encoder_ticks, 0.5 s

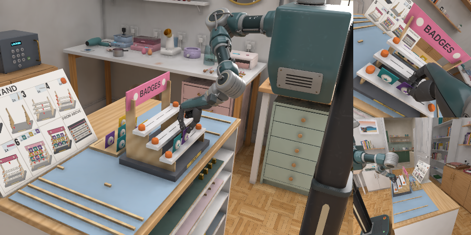R joints 84 22 -128 135 18 -93 128, 371 -2 128, 13 2 -99, 99 2 13, 0, tips 14 41 124, 24 54 125, 6 54 125, -10 43 56, -22 42 51. Torso joints 807. Base. Camera -57 938 624, 41 -82 -40, -89 -46 4
3008,2293,591,3581,2255,994,3506,0,14,41,124,24,54,125,6,54,125,-10,43,56,-22,42,51,807,0,0,2048

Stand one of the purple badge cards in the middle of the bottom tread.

3008,2293,591,3580,2255,993,3506,5,15,37,124,24,59,125,6,59,126,-10,43,56,-21,42,51,807,0,0,2048
